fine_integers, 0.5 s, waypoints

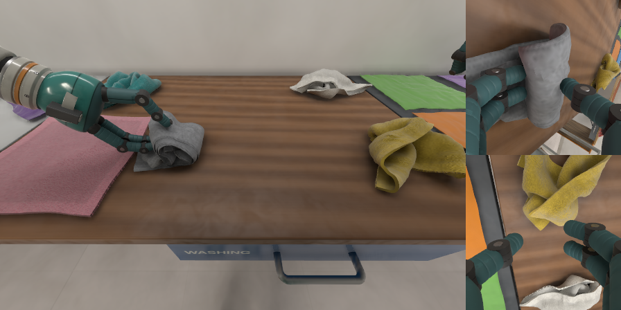R 457 -383 951, 0 18 -98, 0 98 18, 40, tips 0 -29 145, 12 28 146, -12 28 147. L 439 142 848, 20 -76 -61, 15 -60 79, 33, tips 0 25 145, 12 -24 147, -12 -24 147. Base. Head 0 45. Camera 189 0 1035, 71 0 -71, 0 -100 0
45701,-38350,95075,-11,-31261,-2868,3966,0,-2885,14542,1151,2778,14647,-1152,2804,14692,43916,14217,84808,22195,2801,1471,3253,0,2544,14541,1151,-2428,14657,-1151,-2411,14656,0,0,0,9,7854

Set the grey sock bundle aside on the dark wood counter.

45702,-38355,95076,-13,-31262,-2868,3968,0,-2896,14539,1152,2745,14683,-1151,2770,14686,43591,15404,85180,22437,2853,1393,3163,0,2558,14516,1152,-2431,14641,-1152,-2439,14642,-2,-14,-1,13,7852
